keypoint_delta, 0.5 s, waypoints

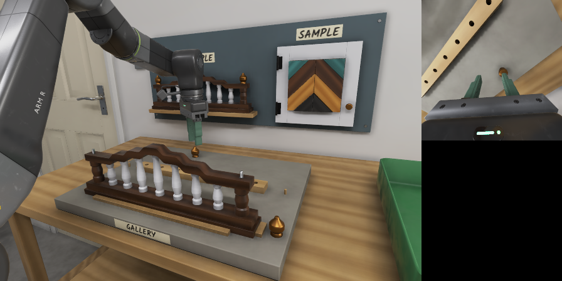R -60 226 756, 1 100 -1, -41 1 91, 46. Camera 327, -1 30 96, 100 5 0

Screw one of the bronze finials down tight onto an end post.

R495513532499501502501500502
